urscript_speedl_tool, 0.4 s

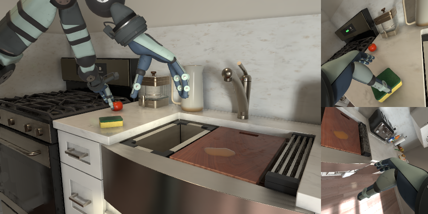R -4 76 483, 0 100 0, 99 0 15, 81, tips 13 -10 103, 18 89 104, 3 90 105, -11 90 102. L -205 201 996, 35 91 23, 22 16 -96, 81, tips 13 10 103, 18 -89 104, 3 -89 105, -11 -90 102. Camera 557, 0 21 98, 100 0 0

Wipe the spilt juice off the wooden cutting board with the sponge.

speedl(in_tool([0.000, 0.000, 0.000, 0.00, 0.00, 0.00]), a=5) # right
rq_move(0) # right
set_thumb([0.000, 0.000, 0.000]) # right
set_index([0.000, 0.000, 0.000]) # right
set_middle([0.000, 0.000, 0.000]) # right
set_ring([0.000, 0.000, 0.000]) # right
speedl(in_tool([-0.031, 0.010, 0.065, 0.16, 0.06, -0.41]), a=5) # left
rq_move(0) # left
set_thumb([0.000, 0.000, 0.000]) # left
set_index([0.000, 0.000, 0.000]) # left
set_middle([0.000, 0.000, 0.000]) # left
set_ring([0.000, 0.000, 0.000]) # left
